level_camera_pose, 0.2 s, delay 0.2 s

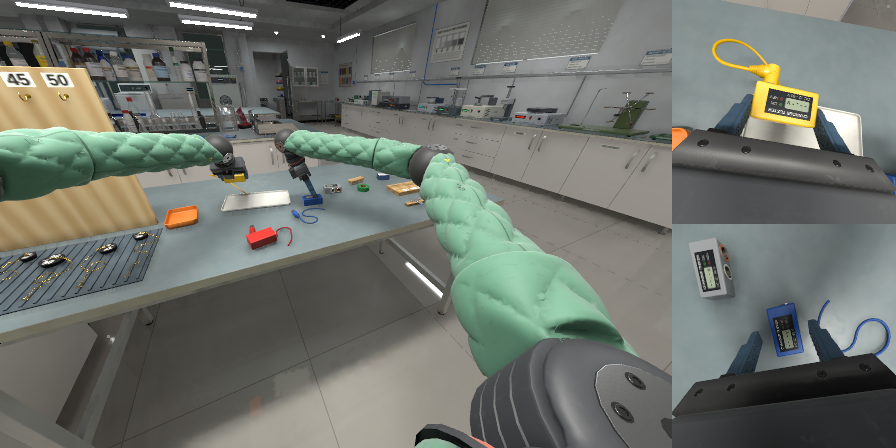R -101 356 864, 36 93 10, 30 -1 -95, 65. L -408 306 873, -18 68 71, 97 0 24, 80. Camera 419, 0 52 86, 100 0 0
R475589466536593510530499405065 L398577468482568571597500524080

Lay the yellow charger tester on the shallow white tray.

R475589466536593511530499405065 L399590464484576563597500525070
